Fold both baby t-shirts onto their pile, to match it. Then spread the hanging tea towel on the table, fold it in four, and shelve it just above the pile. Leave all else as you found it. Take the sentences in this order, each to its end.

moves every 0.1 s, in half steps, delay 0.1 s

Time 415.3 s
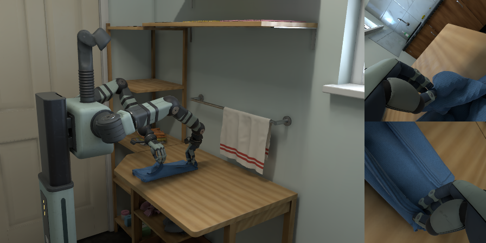C514 R514667694519593469450536579000t514535603i519547605m503546604r489542602e484578638 L471656668521594472443535574000t514463602i517451605m503453604r489456602e412572736

R490502511492500493500 L481512525489516494500
R491502508491500495500 L482512521489516494500
R491502508491500495500 L485514520491514495500
R493504508493500496500 L487516519492512497500
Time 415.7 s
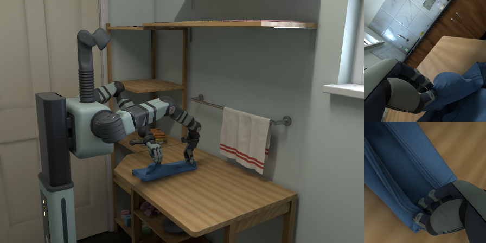C514 R512668696523590463452544576000t514535603i519547605m503546604r489542602e479580643 L467659674522590462455544578000t514463602i517451605m503453604r489456602e407577741

R494504506493500496500 L488518517492512497500
R494504504493500496500 L489518513492512497500
R492504504495500496500 L490516511493510496500
R493502502495500496500 L490516509495508496500
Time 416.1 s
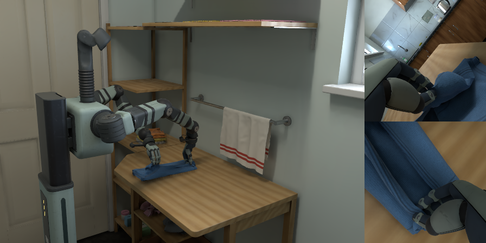C514 R511669698526587458454550573000t514535603i519546605m503546604r489542602e476583647 L465662678520587455463549579000t514463602i517451605m503453604r489456602e406583742

R495502502495500496500 L491514508496508499500
L495508502
L498502499
hold
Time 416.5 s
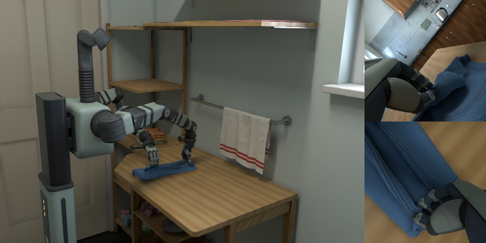C514 R510670699528585455455553572000t514535603i519546605m503546604r489542602e474585649 L463665680519585451468552579000t514463602i517451605m503453604r489456602e406586743

hold
hold
hold
R500498494 L501498498
R501498492 L504498495
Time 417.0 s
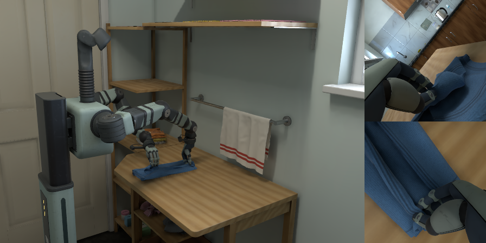C514 R510670699528585455455553572000t514535603i519546605m503546604r489542602e474585649 L463665680519585451468552579000t514463602i517451605m503453604r489456602e406586743

hold
L501500496
hold
hold
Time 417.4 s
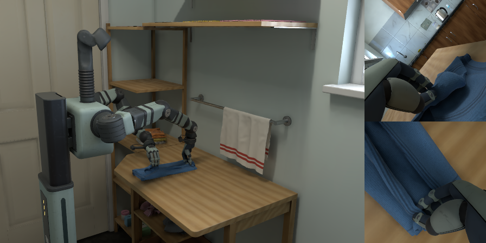C514 R510670699528585455455553572000t514535603i519546605m503546604r489542602e474585648 L464665680519585452468552579000t514463602i517451605m503453604r489456602e407587743

hold
R496500499 L499500497499500497500
R495500502 L496502499
R492500504
R492498504503498499500 L494500500t501487495i500512496m500504499
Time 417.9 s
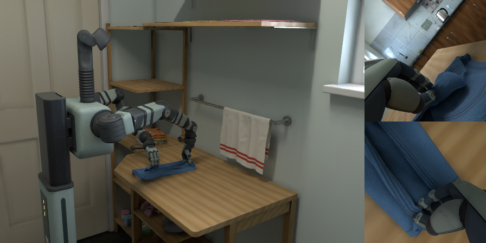C514 R510670699528585455455553572000t514535603i519546605m503546604r489542602e474586649 L464666680520585451468553579000t514463602i517451605m503453604r489456602e406587743

R492498506506498502500t500512496i498491497m500496499r500502500 L494500500504498501500t501490496i500511496m500503499
R492496506507500504500t499502500i498498499m500501500r500506500 L496498501509496503500t500492497i500510497m500502499
R492498506509502505500t499494501i498503500m500504500r500508500 L496498501513496505500t500495498i500507497m501501499r500498500
R492498506511500506500t499495501m500503500 L495496502513498505500t499502501i501503499m500499500r500495500
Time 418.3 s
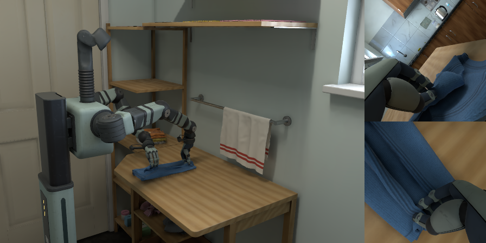C514 R508670701527586457454551573000t514535603i519547605m503547605r489543602e474585648 L463666680520586454467550580000t514463602i517451605m503453605r489456602e406585743

R492498506511500506500t499490501i499506500m500505500r500507500 L494498504513498506500t499510502i501496500m500495501r500492500
R491496508511500506500t499495501i500503501m500502501r500503500 L494498506513496506500t499508502i500498500m500498501r500494500
R493496508509500505500t500494500i500505500m500505500r500505500 L492498506513496506500t499511501i500494500m500495500r500493500
R492498506509500505500t500499500i500502500m500502500r500502500 L492498506513498505500t500503500i500499500m500499500r500498500
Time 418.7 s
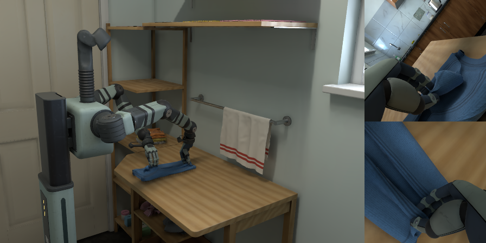C514 R507670704524590464452543576012t512527604i517552605m503551605r489552602e476584647 L462666682517591462463541583009t513470604i518449605m503449605r489450602e406580742

R492498504510500508500t500496500i500504500m500505500r500505500 L492498506513498505500t500504500i500496500m500496500r500496500
R495496502510500508500t500499500i500501500m500501500r500502500 L493496508513496506500t500501500i500499500m500499500r500499500
R496498501509500505500t500495500i500504500m500504500r500504500 L493496508513496506500t500504500i500495500m500495500r500495500
R496496499509500505500t500494500i500506500m500505500r500505500 L491496508513496506500t500507500i500493500m500493500r500493500
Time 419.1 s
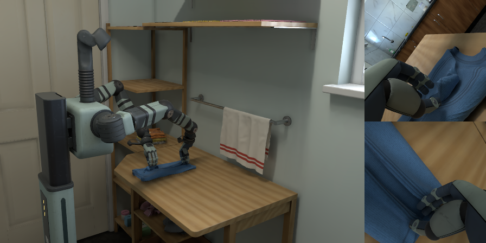C514 R506669706519593470450536579019t512524604i517555605m503555605r489556602e478584645 L460666684514595471459532586017t512475604i518446605m503446605r489446602e406574741

R498488495513502506500 L489490507513492506500i500494500
R498478493514506507500 L487482508513486506500
R499464491514506509500 L486470510514482507500
R498456489514506509500 L486462510514480509500e474456495
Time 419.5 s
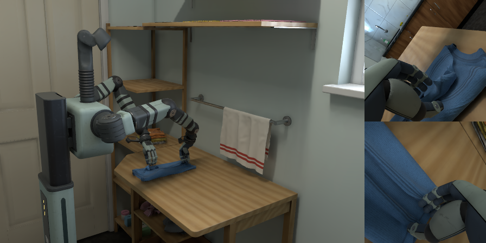C514 R505667706515596478450527583029t512518604i517561605m503560605r489560602e482581641 L458664687511598481453522585029t512481604i518440605m503439605r489439602e405568739

R496456486514506509500 L488464511514480509500e475458492
R494462485513508506500 L488472511512482508500
R496474480511510506500 L489482509508482507500
R496482473508512503500 L492488506505482504500
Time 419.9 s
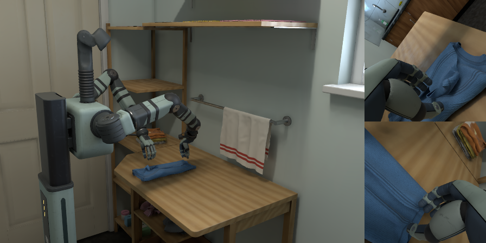C514 R504659704508599487453516587030t512518604i517561605m503560605r489561602e486573633 L455657690507599492440511579030t512482604i518440605m503439605r489439602e399559738

R493488464506514502500 L494492506503482503500
R490488454506514502500e521474450 L494494506503482503500
R488488443508514503500 L492494506503480503500
R485488438508514503500 L492494504503480503500
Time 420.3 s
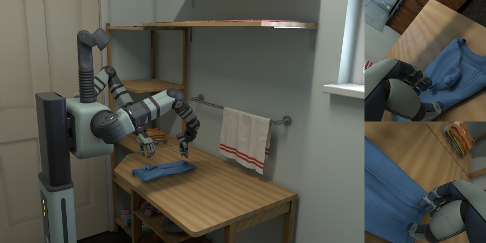C514 R503656697505599491461510592030t512518604i517561605m503560605r489561602e490566624 L454655692505600495429507570030t512482604i518440605m503439605r489439602e397555737

R482490435505514504500 L494494504503482503500
R480492436505514504500 L494496504503482503500
R476494439506514502500 L494496504503482503500
R475494443506514502500 L495496502503482503500
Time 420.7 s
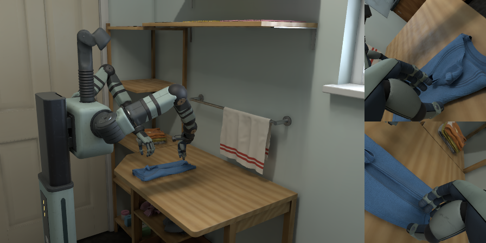C514 R500654684502600496471505596030t512518604i517561605m503560605r489561602e493560610 L453654693503600497420504560030t512482604i518440605m503439605r489439602e396553736

R471494450506514502500 L496498501503482503500
R467496459506514502500 L497498501503480503500
R465500467502514501500 L498498499502482501500
R463500472500516500500 L499500497500486500500
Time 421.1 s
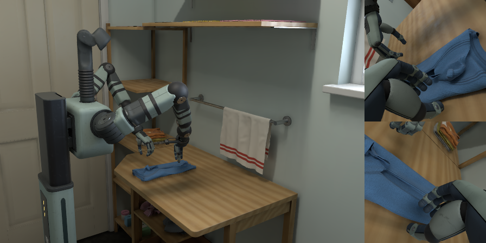C514 R494653674501600500481500598030t512518604i517561605m503560605r489561602e493556599 L452654694500600500412500548030t512482604i518440605m503439605r489439602e396551734

R462500474500516500500 L499502497500488500500
R462502474500516500500 L499502497500488500500
R462504474500516500500 L499502496500486500500
R462506474500518500500 L500504494501486498500
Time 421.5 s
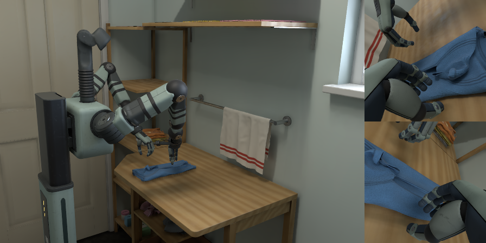C514 R486653668501600500493500600030t512518604i517561605m503560605r489561602e492554596 L452654693500600500408500539030t512482604i518440605m503439605r489439602e398550733

R463508472500518500500 L500504494501488498500
R461508472500516500500 L500506494500488500500
R460508474500516500500 L501506492500486500500
R464510477500516500500 L501506492500488500500
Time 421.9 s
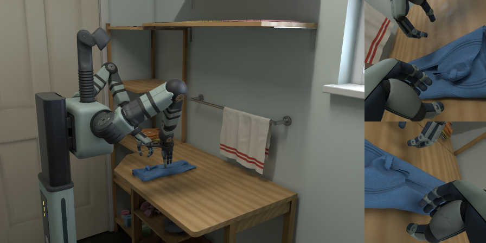C514 R479655663500600500506500600030t512518604i517561605m503560605r489561602e492553595 L452655692501600500405501530030t512482604i518440605m503439605r489439602e401550732

R476506483 L500504494500492500500
hold
hold
L500498500
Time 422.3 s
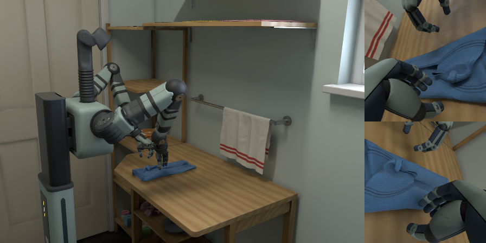C514 R474657660500600500513500599030t512518604i517561605m503560605r489561602e492553596 L453657691501600500403501524030t512482604i518440605m503439605r489439602e404550730

hold
hold
R497500501
R499500504 L497500501
hold
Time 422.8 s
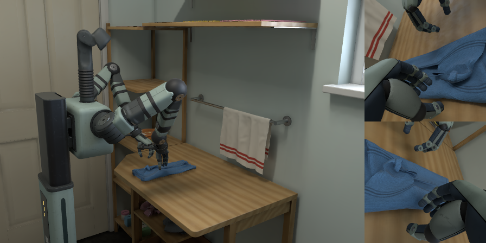C514 R474657660500600500513500599030t512518604i517561605m503560605r489561602e492553596 L453656691501600500403501524030t512482604i518440605m503439605r489439602e404550730

hold
L498498499
hold
B496500500
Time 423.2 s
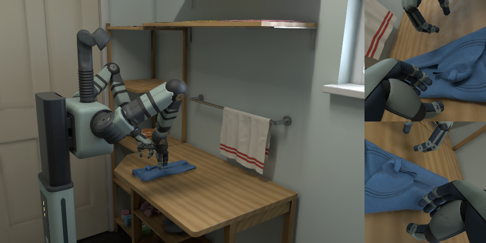C514 R474657660500600500513500599030t512518604i517561605m503560605r489561602e492553597 L453657691501600500403501524030t512482604i518440605m503439605r489439602e403550730

B484500500
B471500500
B465500500
B470500500
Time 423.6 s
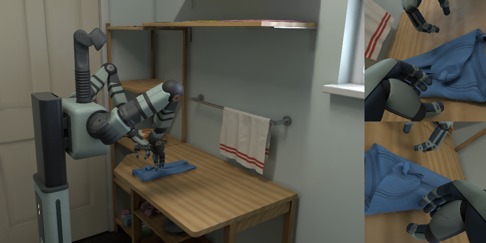C514 R468657656500600500513500599030t512518604i517561605m503560605r489561602e486553593 L446657687500600500403500524030t512482604i518440605m503439605r489439602e398550727

hold
hold
hold
R505504504
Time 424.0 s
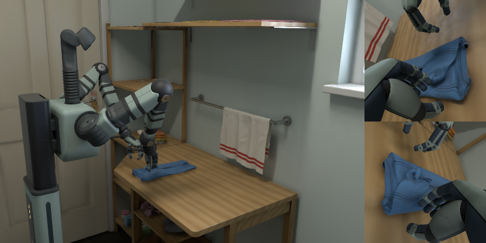C514 R462657652500600500513500599030t512518604i517561605m503560605r489561602e480553589 L441656684501600500403501524030t512482604i518440605m503439605r489439602e392550722

hold
hold
hold
hold
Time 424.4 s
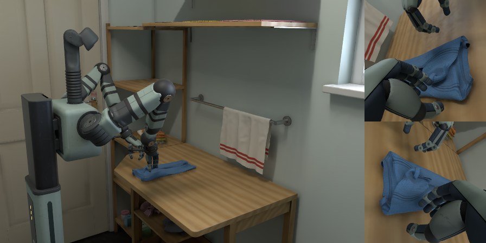C514 R462657653500600500513500599030t512518604i517561605m503560605r489561602e480553589 L441656684501600500403501524030t512482604i518440605m503439605r489439602e392550723

hold
hold
hold
R494502500503504499500 L496502494501498498500
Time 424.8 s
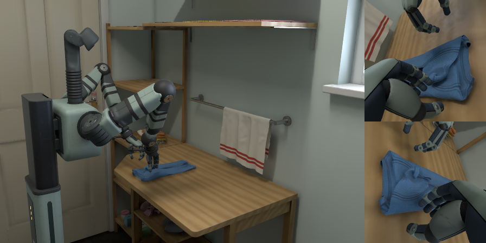C514 R463657653500600500513500599030t512518604i517561605m503560605r489561602e480553589 L442657684501600500403501524030t512482604i518440605m503439605r489439602e392550723

R490508503503508499500 L496508492499494496500
R486514504504510499500 L499514491499490496500
R485516506505512498500 L499518489499490496500
R484516505505514498500 L498518487499490496500
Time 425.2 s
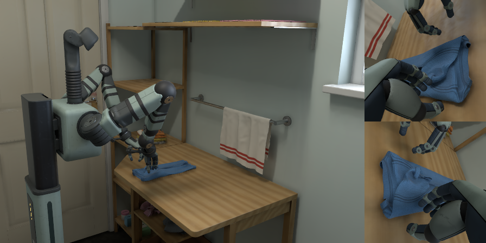C514 R461659654501600503519497598030t512518604i517561605m503560605r489561602e481555592 L441659683503600500402503519030t512482604i518440605m503439605r489439602e394552723

R482516504505514498500 L494518485499488496500
R482516504507512498500 L494518487500488494500
R484516505507512498500 L496516488500490494500
R485512506504510499500 L498514489499492496500
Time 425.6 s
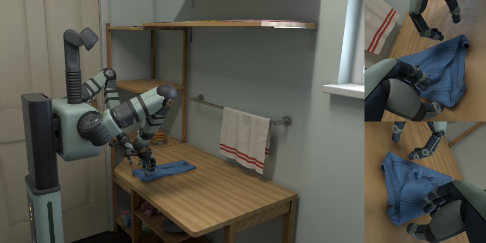C514 R457663655502600506528493596030t512518604i517561605m503560605r489561602e482559599 L441663680507600499401507511030t512482604i518440605m503439605r489439602e400557721

R488510504504508499500 L499512491499492497500
L498506495501496498500
hold
R498498499
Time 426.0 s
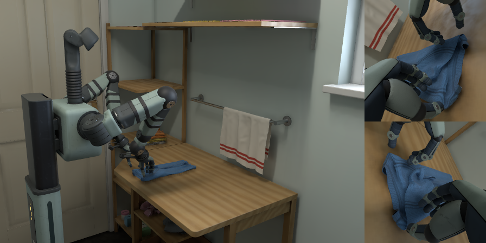C514 R456665656503600509533491594030t512518604i517561605m503560605r489561602e482562604 L441665679509600500401509507030t512482604i518440605m503439605r489439602e404560720

hold
R498500499
R498504499 L498504499
R498508499500502500500 L498508499
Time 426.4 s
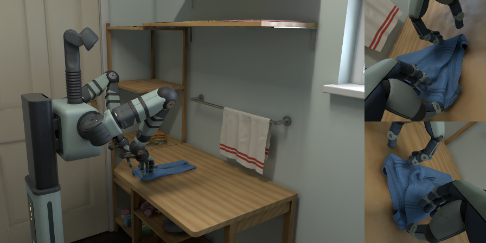C514 R456665656503600509533491594030t512518604i517561605m503560605r489561602e482562604 L441665678509600500401509507030t512482604i518440605m503439605r489439602e404560720

R499512497 L500510500
R499512497 L500510500
R499510497498500499500 L499512497
R498510499 L499512497
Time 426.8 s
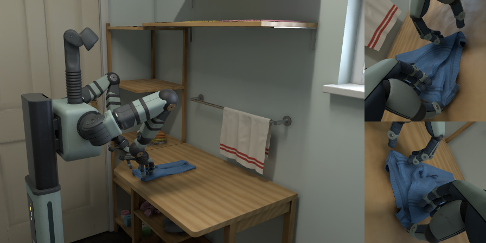C514 R456667656503600509534491594030t512518604i517561605m503560605r489561602e483565604 L441667679509600500401509507030t512482604i518440605m503439605r489439602e405562721

R496510499 L498510499
R496512499 L498510499
R499512497 L498510499
R499510497 L498510499
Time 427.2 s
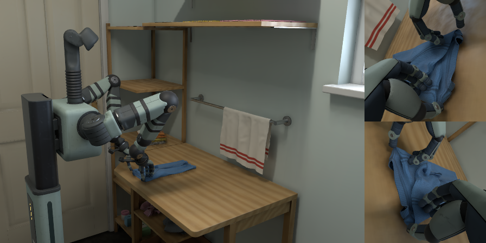C514 R455670656503600508534492594030t512518604i517561605m503560605r489561602e483567606 L441670678509600500401509507030t512482604i518440605m503439605r489439602e405565722

R499510497 L498510499
R498512499 L498510499
R498512499 L498510499
R498510499 L499512497
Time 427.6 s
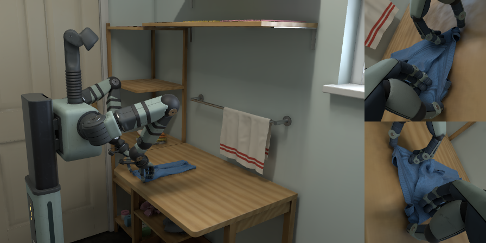C514 R456672655503600508534492594030t512518604i517561605m503560605r489561602e485570605 L441672679509600500401509507030t512482604i518440605m503439605r489439602e406568723

R498498499 L498498499
L500494500
R498500499i501500500
hold
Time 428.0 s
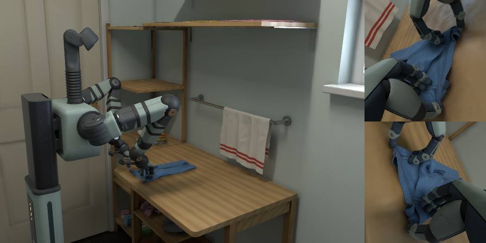C514 R455673656503600508534492594030t512518604i517561605m503560605r489561602e485571606 L441673679509600500401509507030t512482604i518440605m503439605r489439602e406569723

hold
Rm500501500
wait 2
R498502499 L499502497
R498504499m501500501 L499504497
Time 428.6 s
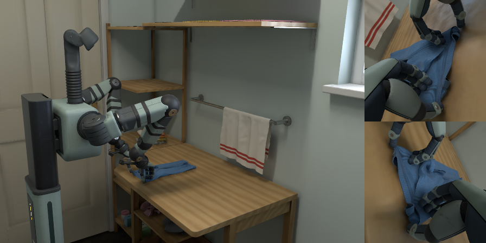C514 R456673655503600508534492594030t512518604i518561605m503561605r489561602e485571605 L441673679509600500401509507030t512482604i518440605m503439605r489439602e406569723

R498506499i499500500 L500504500
L500504500
R498504499 L498504499
Rt501500500 L498504499
Rm500499500
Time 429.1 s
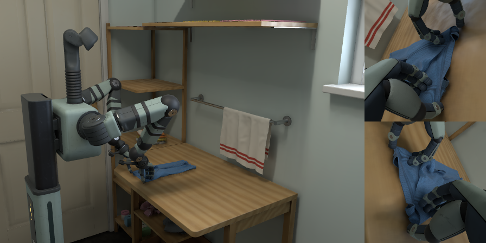C514 R455673656503600508534491594030t512518604i517561605m504561606r489561602e485571606 L441673678509600500401509507030t512482604i518440605m503439605r489439602e406570723

Rr500498500 Lt501499500r500503500
R500504500t501507499i500497499m500498499r500494500 L500502500t501491498i500505499m500503499r500506500
Rt502513498i500493499m500496499 Lt502482496i500509498m500505499
R499504502t502520495i500489498m500494498 L503502499t502478493i500512497m500506498
R499502502m500494499r500498500 L501502498i500510498m500506499r500503500
Rt501514495i500489497m500494499r500497500 L499502497t501490496i499508498m500505499r500503500
